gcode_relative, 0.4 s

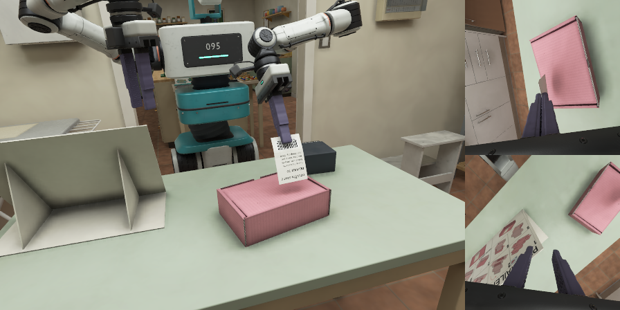R 449 -235 1117, 0 0 -100, 81 59 0, 41. L 529 82 1004, 52 1 -85, -85 -1 -52, 0. Base. Camera 1115 -193 1230, -90 22 -38, 26 96 -7

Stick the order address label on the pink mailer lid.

T2 G91 G1 X22.9 Y-52.4 Z-19.5 A0.2 B-0.2 C8.4 S0.0
